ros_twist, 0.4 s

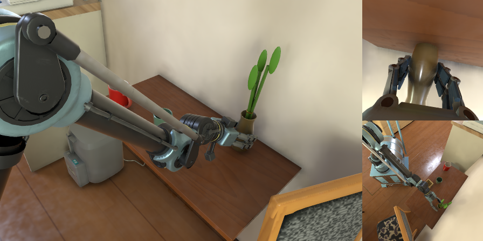R 846 649 59, 68 53 -50, -61 79 0, 69. Camera 612 -54 690, 3 77 -64, 100 3 7

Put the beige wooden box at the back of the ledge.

twist: {linear: {x: 0.000, y: 0.000, z: 0.000}, angular: {x: 0.00, y: 0.00, z: 0.00}}
gripper: {position: 0.102}
